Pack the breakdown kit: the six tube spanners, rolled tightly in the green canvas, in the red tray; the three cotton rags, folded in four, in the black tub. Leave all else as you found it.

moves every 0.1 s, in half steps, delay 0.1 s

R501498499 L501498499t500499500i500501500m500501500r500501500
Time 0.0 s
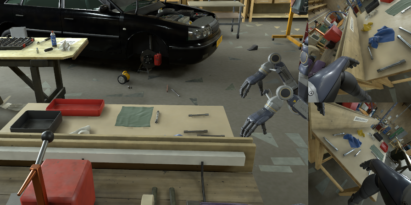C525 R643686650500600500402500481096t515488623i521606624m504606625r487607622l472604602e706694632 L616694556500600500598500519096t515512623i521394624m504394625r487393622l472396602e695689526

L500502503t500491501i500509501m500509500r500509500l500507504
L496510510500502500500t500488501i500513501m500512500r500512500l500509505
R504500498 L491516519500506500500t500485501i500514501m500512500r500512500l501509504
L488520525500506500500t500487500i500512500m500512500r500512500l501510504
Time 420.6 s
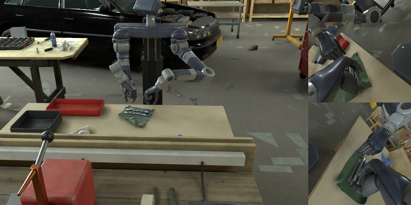C525 R458720708487598483595508471015t515525625i515568625m506543574r490540566l478539560e452719771 L495725710497600492596500471027t515474624i524432625m506432625r490459566l479461560e589686735

R499498448503500508500
R499500448503500508500
R498502449505500507500
R497510451503500506500
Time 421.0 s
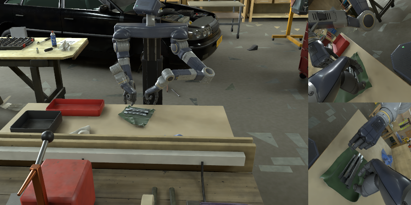C525 R458720696481597487594515471015t515525625i515568625m506543574r490540566l478539560e454715760 L495725710497600492596500471027t515474624i524432625m506432625r490459566l479461560e589686735

R496524461502500504500
R496538472
R496542483
R497542492
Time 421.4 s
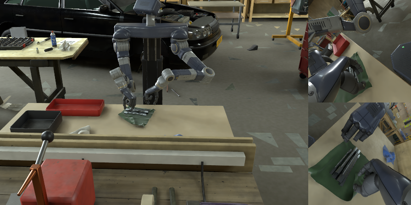C525 R457726688478597489594518471015t515525625i515568625m506543574r490540566l478539560e453714758 L495725710497600492596500471027t515474624i524432625m506432625r490459566l479461560e589686735

R497532497
R500522500
R500510503
R500502503
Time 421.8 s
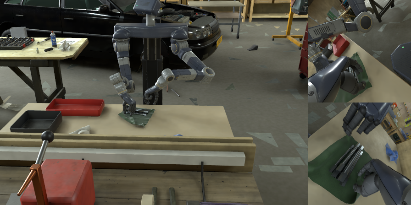C525 R457733687478597489594518471015t515525625i515568625m506543574r490540566l478539560e452716761 L495725710497600492596500471027t515474624i524432625m506432625r490459566l479461560e589686735

hold
hold
hold
R493498496e507496493
R485498489
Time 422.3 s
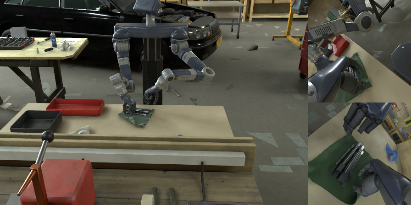C525 R456733686478597488594517471015t515525625i515568625m506543574r490540566l478539560e453715760 L495725710497600492596500471027t515474624i524432625m506432625r490459566l479461560e589686735

R480500484
R474500481
R474498481
R472498480
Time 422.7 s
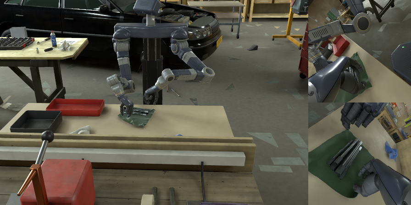C525 R451733682479597489594517471015t515525625i515568625m506543574r490540566l478539560e452714756 L495725710497600492596500471027t515474624i524432625m506432625r490459566l479461560e589686735

R474500478
R474500478
R475498480
R474498481
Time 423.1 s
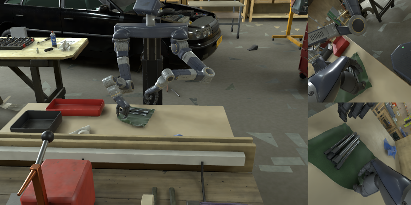C525 R446733677479597489594517471015t515526625i515568625m506543574r490540566l478539560e450711751 L495725710497600492596500471027t515474624i524432625m506432625r490459566l479461560e589686735

R472498480
R474498478
R475498480
R478500482
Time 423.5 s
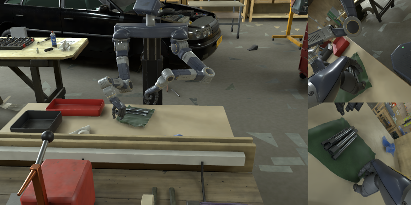C525 R440733672479597489594517471015t515526625i515568625m506543574r490540566l478539560e448708747 L495725710497600492596500471027t515474624i524432625m506432625r490459566l479461560e589686735

R483500489
R488498495
R494498497
hold
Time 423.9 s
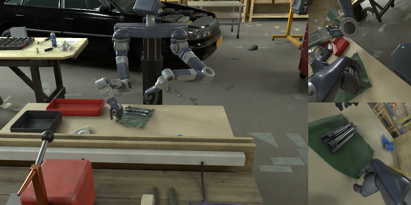C525 R437733670479597489594517471015t515526625i515568625m506543574r490540566l478539560e447707745 L495725710497600492596500471027t515474624i524432625m506432625r490459566l479461560e589686735

hold
hold
R488498492
R477496484
R471480479
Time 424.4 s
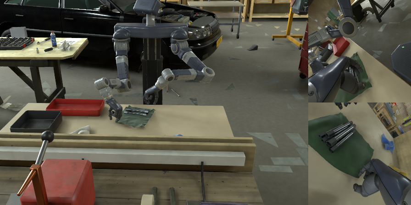C525 R435732668479597489594517471015t515526625i515568625m506543574r490540566l478539560e445705743 L495725710497600492596500471027t515474624i524432625m506432625r490459566l479461560e589686735

R472466483499502499500
R490460505
R510464531498500496500
R522474547500500494500
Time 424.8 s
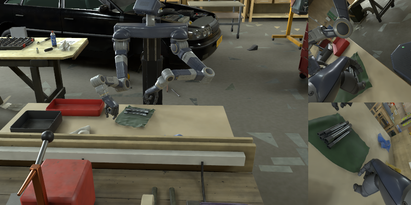C525 R432725668480597488594516470015t515526625i515568625m506543574r490540566l478539560e444704740 L494725710497600492596500471027t515474624i524432625m506432625r490459566l479461560e589686735

R525484553500500494500
R526488551501500493500e519520526
R526488551501500493500e521518525
R528488553501500493500
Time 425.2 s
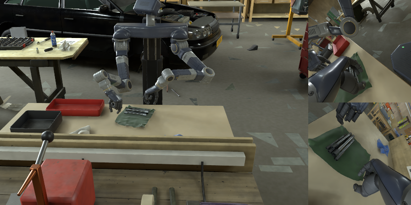C525 R438722679485598488595511470015t515526625i515568625m506543574r490540566l478539560e448708747 L495725710497600492596500471027t515474624i524432625m506432625r490459566l479461560e589686735

R526488554500500494500
R525488553500500494500e476526541
R525488553501500493500e452528546
R525494556501500493500e459526547
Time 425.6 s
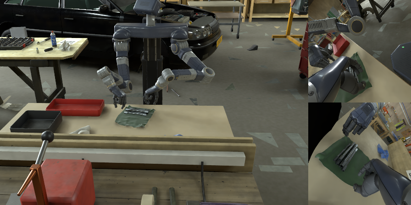C525 R444719691489599487595507470015t515525625i515568625m506543574r490540566l478539560e444714756 L495725710497600492596500471027t515474624i524432625m506432625r490459566l479461560e589686735

R526498554501500493500e475522545
R526502554503500494500e486518544 L501500501
R523504554e495516544
R523504554501500496500
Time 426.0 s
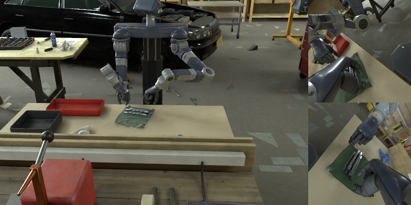C525 R450720702492599488595504470015t515525625i515568625m506543574r490540566l478539560e441719766 L495725710497600492596500471027t515474624i524432625m506432625r490459566l479461560e589686735

R523504554503500494500
R523506554503500494500
R523508554501500496500
R520516549503500497500
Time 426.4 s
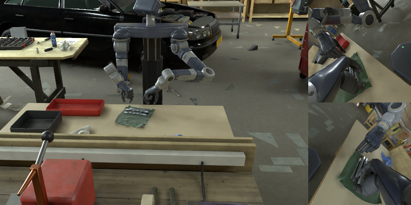C525 R455721714496599489595500470015t515525625i515568625m506543574r490540566l478539560e442721777 L495725710497600492596500471027t515474624i524432625m506432625r490459566l479461560e589686735

R517522540
R511522526503500497500
R505518515
R500510506
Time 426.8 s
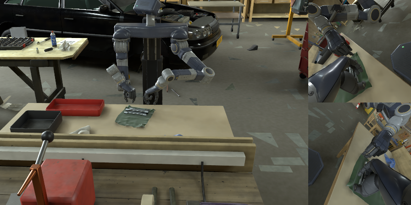C525 R458726720498600491595499470015t515525625i515568625m506543574r490540566l478539560e442723786 L495725710497600492596500471027t515474624i524432625m506432625r490459566l479461560e589686735

hold
hold
hold
R500504503503500500500 L499504501
R500508503 L499510499501502499500
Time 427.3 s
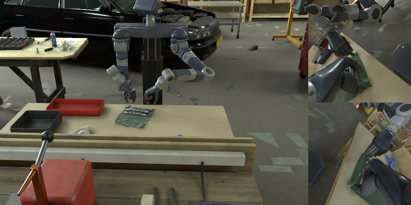C525 R458726720498600492595500470015t515525625i515568625m506543574r490540566l478539560e442723787 L495725710497600492596500471027t515474624i524432625m506432625r490459566l479461560e589686735

R501510501503498500500 L498514496506502497500
R501512501506498500500 L498516496507500498500
R500514500507500498500 L498518496507500498500
R499516501 L498520496506500497500
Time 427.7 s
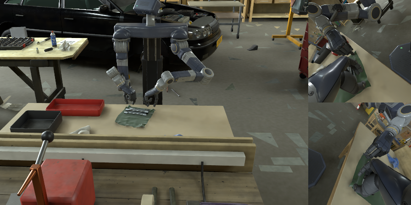C525 R458729720498600496596500471015t515525625i515568625m506543574r490540566l478539560e442723787 L494729709499600497595500470027t515474624i524432625m506432625r490459566l479461560e587687734

R500516503501500499500 L497518497
R500516503 L499516501503500500500e496500496
R500512503 L499512501
R500508503 L500508500501500499500
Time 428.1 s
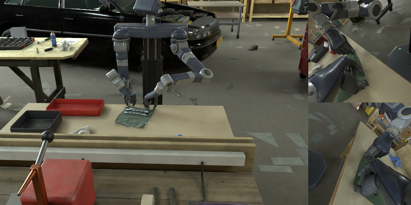C525 R458733721499600497596500471015t515526625i515568625m506543574r490540566l478539560e442723789 L494733709500600499595500470027t515474624i524432625m506432625r490459566l479461560e586688733

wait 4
L500500503
hold
L500502503
hold
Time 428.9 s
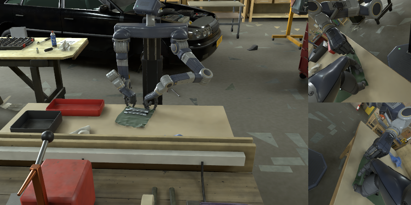C525 R458733721499600497596500471015t515526625i515568625m506543574r490540566l478539560e442723789 L494733709501600500595499470027t515474624i524432625m506432625r490459566l479461560e586688733

hold
hold
L499500501
hold
hold
L501500501
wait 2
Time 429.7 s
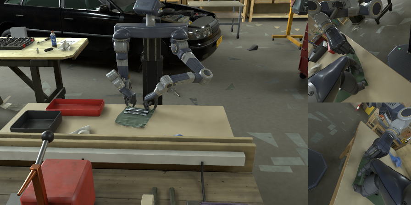C525 R458733721499600497596500471015t515526625i515568625m506543574r490540566l478539560e442723789 L494734709500600500595499470027t515474624i524432625m506432625r490459566l479461560e585688734

L497500503t500496500i500505500m500505500
L494500503
L493502505t500496500i500505500m500505500
L493502505t500496500i500505500m500505500
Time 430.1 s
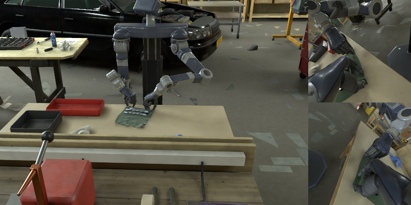C525 R458733721499600497596500471015t515526625i515568625m506543574r490540566l478539560e442723789 L493734709501600500595499470019t515471624i524437625m506437625r490459566l479461560e585688733

L493502505i500505500m500505500
L494504503t500496500i500505500m500505500
L494502503t500496500i500505500m500505500
L494502503t500496500i500505500m500505500
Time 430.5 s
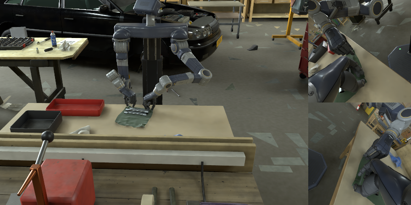C525 R458733721499600497596500471015t515526625i515568625m506543574r490540566l478539560e442723789 L492734710500600500595500470008t515467624i523443625m506443625r490459566l479461560e584688733

L494502503t500495500i500505500m500505500
L494502503t500495500i500505500m500505500
L494502503t500494500i500505500m500506500
Lt500492499i500506499m500506500
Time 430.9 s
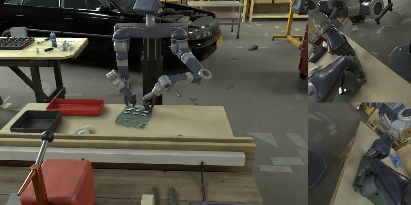C525 R458733721499600497596500471015t515526625i515568625m506543574r490540566l478539560e442723789 L491734710500600500595499470002t515465625i524448626m507448626r490459566l479461560e583688732

Lt501491497i499504498m499503498
Lt502479493i497509497m499509495r500500498l500499498
Lt503468487i496513494m498514492r500500497l501500497
L500502503t504466485i496514494m498515492l501500497
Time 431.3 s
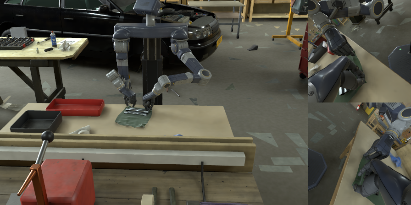C525 R458733721499600497596500471015t515526625i515568625m506543574r490540566l478539560e442723789 L491734710500600500595499470000t515464625i524453625m507451625r490459564l479461558e583688732

L500502503i495512494r500500497l501500497
Lr500500497
Ll500500498
Li494509496r500500497l500500498
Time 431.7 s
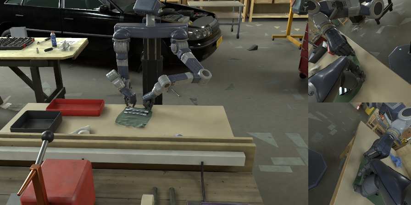C525 R458733721499600497596500471015t515526625i515568625m506543574r490540566l478539560e442723789 L491734710500600500595499470000t515461625i525455624m507451625r490460561l479461555e583688732

Ll500499498
Li496511495r500499497l500499498
R500502500 Li500512494l500499498
Lr500499498
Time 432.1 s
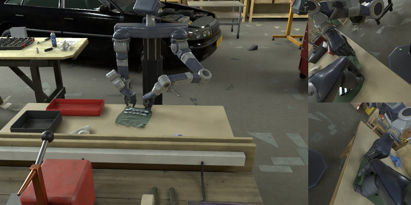C525 R458733721499600497596500471015t515526625i515568625m506543574r490540566l478539560e442723789 L490734710500600500595500470000t514459624i522455624m507452625r490459558l479460552e583688732

Li497511495r500499498l500499499
R500500503 Ll500499499
R500502503 Li496511495r500499499l500499499
R499504501 Li495510495m498513492r500498499
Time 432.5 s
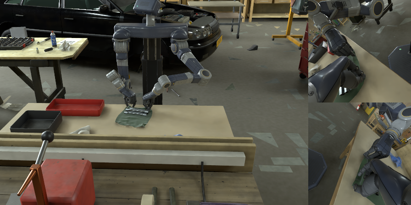C525 R458734721499600497596500471015t515526625i515568625m506543574r490540566l478539560e442723789 L491734710500600500595500470000t515456623i524455624m507452625r490458556l478459551e583688732

hold
R499502501 Li497512494
Lt506474488
hold
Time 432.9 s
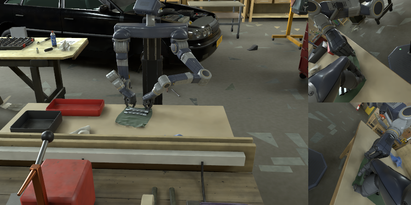C525 R458734721499600497596500471015t515526624i515568625m506543574r490540566l478539560e442723790 L491734710500600500595499470000t513456623i522456623m506451626r490456556l478458551e583688732

hold
R501500501t500503500i500497500
Rt500506500i500495500
R504502501i500495500
R506502500t500505500i501494500
R506502500t500505500i501494500
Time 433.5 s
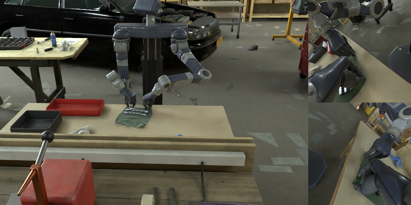C525 R459734720499600496596500470008t515531625i515563626m506543574r490540566l478539560e442723790 L491734710500600500595499470000t513456623i522456623m506451626r490456556l478458551e583688732

R506502500t500505500i501494500
R506504500t500505500i501494500
R507504501t500505500i501494500
R507502501501500501500t500505500i501494500
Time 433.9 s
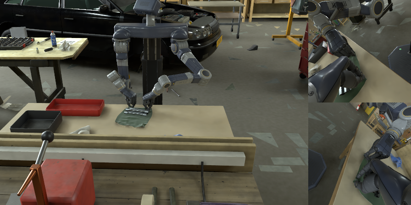C525 R460734720499600496596500470000t515536625i516557626m506543574r490540566l478539560e442723789 L491734710500600500595499470000t513456623i522456623m506451626r490456556l478458551e583688732

R506502500t500506500i501493499
R506504500t500507499i501493498
Rt500507499i500495498
R501502501t501513496i502488496m500500499r500500499l500500499
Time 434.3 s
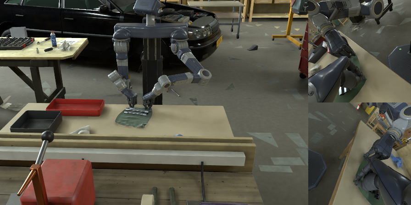C525 R461734720499600497596500470000t515538626i517553626m506543574r490540566l478539560e442723789 L491734710501600500595499470000t513456623i522456623m506451626r490456556l478458551e583688732

Rt502523491i504478491m500500497r500500497l501500497
Rt504532484i506469484
Ri506470484m500500497r500500497l501501497
Rt504532485m500500497r500500497l501501497
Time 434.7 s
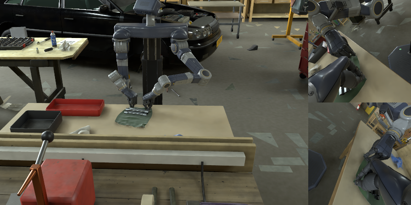C525 R462734720499600497596501471000t515538625i517551626m506543571r490540563l479539557e442723789 L491734710500600500595499470000t513456623i522456623m506451626r490456556l478458551e583688732

Rm500500497r500500497
Rm500500497r500500497l500500498
Rm500500497r500500497l500500498
Rm500500497l500500498
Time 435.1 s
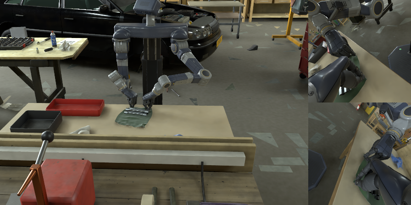C525 R462734720499600497596500471000t515538625i517551626m506543567r490540559l479540554e442723789 L491734710500600500595499470000t513456623i522456623m506451626r490456556l478458551e583688732

Rm500500497r500501498l500501498
Rm500501498 L500498500t505482491i500502499m500508494r500501501l500501501
Rm500501498 L500494500499500501500t503500498i502490502m501494499r500502505l501503503
Rr499501499l500501499 L501492501499500504500t502516501i503478503m500484500r500501506l501502507
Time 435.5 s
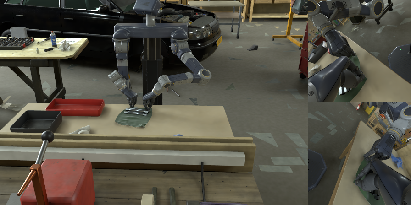C525 R462734720499600497596500471000t515538625i517551626m506544564r491541557l479541552e442723789 L491734710500600499595500470000t515455622i524452625m507449625r490458557l478460552e583688732

Rm500501499 L501488501t500520502i501484500m500484500r500502508l501501507
Rr500501499 L504488501499498504500t500517502i500486500m499487501
Rr500502499 L506490500
L510494498499500504500i499496500r500500502l500500501
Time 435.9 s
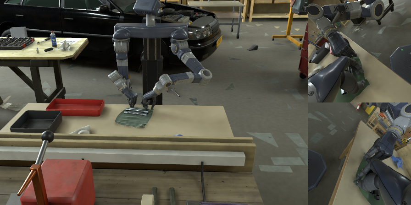C525 R462734720499600497596500471000t515538625i517551626m506545563r490542556l478542551e442723789 L491732710497600499596502471026t515474624i524433625m506432626r490460565l479461559e585689734

L511496497
L510498498500500503500
L510498498500500503500
L508500500
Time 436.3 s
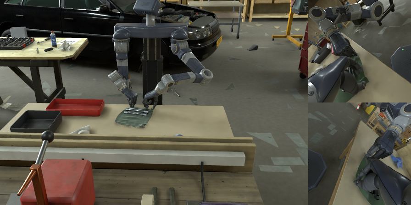C525 R462734720499600497596500471000t515538625i517551626m506545563r490543556l478542551e442723789 L494731709494600498595505470028t515475624i524432625m506432626r490460566l479461559e587689736

L506500500499500501500
hold
hold
hold
L500504503
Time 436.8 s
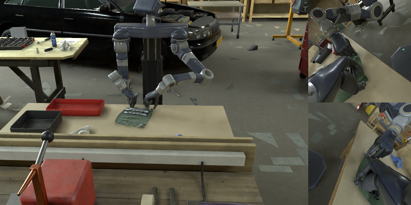C525 R462734720499600497596500471000t515538625i517551626m506545563r490543556l478542551e442723789 L494731709494600498595505470028t515475624i524432625m506432626r490460566l479461559e587690737

L500508503
L500510503
L500508503
L500504503
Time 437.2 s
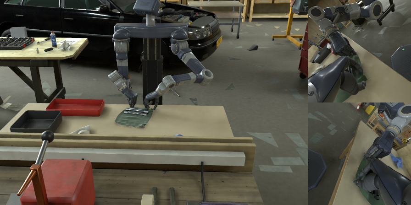C525 R462734720499600497596500471000t515538625i517551626m506545563r490543556l478542551e442723789 L494733709494600498595505470028t515475624i524432625m506432626r490460566l479461559e587691737

hold
L500500500
hold
hold
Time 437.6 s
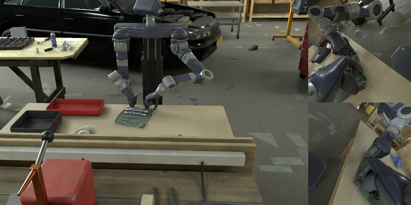C525 R462734720499600497596500471000t515538625i517551626m506545563r490543556l478542551e442723789 L495733709494600498595505470028t515475624i524432625m506432626r490460566l479461559e587691738

L500500503
L500504503
L499504501
L499504501
L499504501
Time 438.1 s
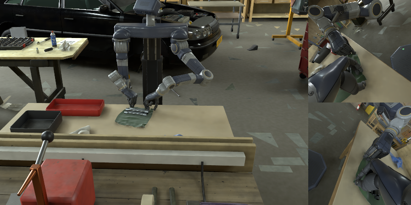C525 R462734720499600497596500471000t515538625i517551626m506545563r490543556l478542551e442723789 L494734709494600498595505470028t515475624i524432625m506432626r490460566l479461559e587691738

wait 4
L497504503t500495500i500505500m500506499
L494504503
L494504503501500501500i500505500m500505500
L493504505t500495500i500505500m500504500
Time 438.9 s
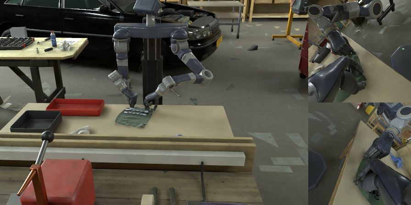C525 R462734720499600497596501471000t515538625i517551626m506545563r490543556l478542551e442723789 L494734709494600498595505470021t515473624i524436625m506437625r490460566l479461559e587691737

L493504505i500505500m500504500
L493504505t500495500i500505500m500505500
L493504505t500494500i500505500m500504500
L493504505t500494500i500505500m500505500
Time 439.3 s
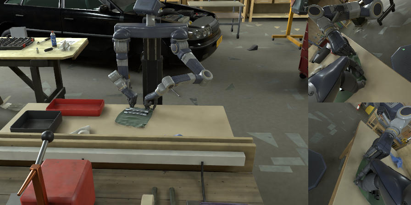C525 R462734720499600497596501471000t515538625i517551626m506545563r490543556l478542551e442723789 L493734709494600498595505471012t515470625i524442626m506442625r490460566l479461559e586691737

L493504505t500494500i500506500m500505500
L493504505t500493500i500506500m500505500
Lt500493499i500506499m500505500
Lt500492499i500506498m500505500
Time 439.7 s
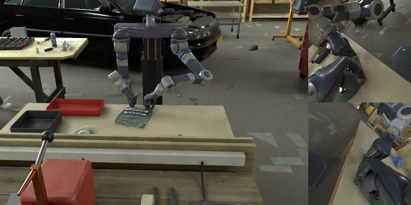C525 R462734720499600497596501471000t515538625i517551626m506545563r490543556l478542551e442723789 L492734710494600498595505470001t515464625i524448626m506448625r490460566l479461559e585691737

Lt500491499m500506500
Lt501490497i498503499m500503498r500500499
Lt502478492i496508497m499509495r500500497l500500498
Lt504468486i495514494m499514491l501500497
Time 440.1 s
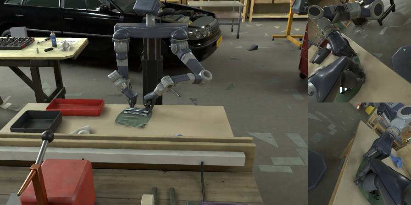C525 R462734720499600497596500471000t515538625i517551626m506545563r490543556l478542551e442723789 L491734710493600498595506470000t514464626i524450625m506449626r490460566l479461559e585692737

Lt504466485i495516493m499515491r500500497
Lr500500497l501499497
Lt503469485i494513494
Lr500500497l500500498
